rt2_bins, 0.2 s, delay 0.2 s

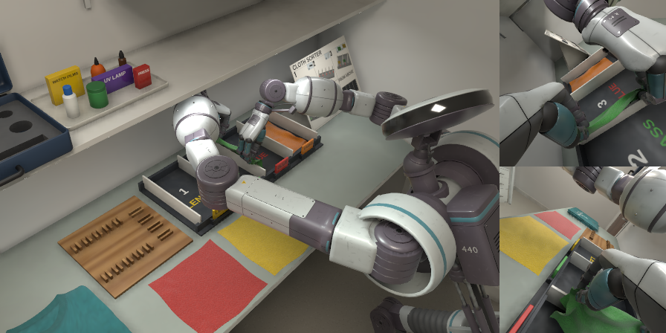R 763 -21 92, 0 8 -100, -3 100 8, 0, tips 25 55 153, 30 76 153, 5 62 155. L 929 -11 110, 5 5 -100, -3 100 5, 0, tips 21 -51 152, 29 -67 154, 6 -62 153. Base. Camera -143 965 1131, 53 -57 -63, -72 -69 2

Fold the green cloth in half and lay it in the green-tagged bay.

0 128 139 123 126 127 128 255 128 128 128 128 128 128 128 128 128 127 140 122 139 129 128 255 128 128 128 128 128 128 128 128 128 128 128 128
